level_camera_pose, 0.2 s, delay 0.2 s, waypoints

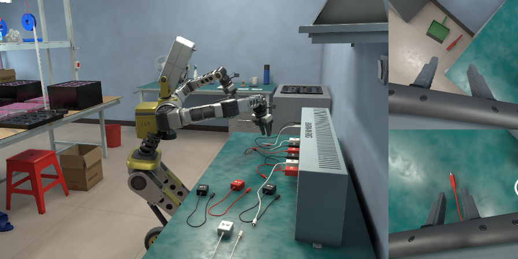R 382 527 1770, 30 93 21, 59 0 -81, 28. L 266 399 2090, 54 84 10, 19 0 -98, 54. Base. Camera 605, -1 27 96, 100 3 0
R596632693530593521559500419028 L567600773554584510519500402054 B500500500

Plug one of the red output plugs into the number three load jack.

R596634693530593522558500419028 L567600773553584510519500402054
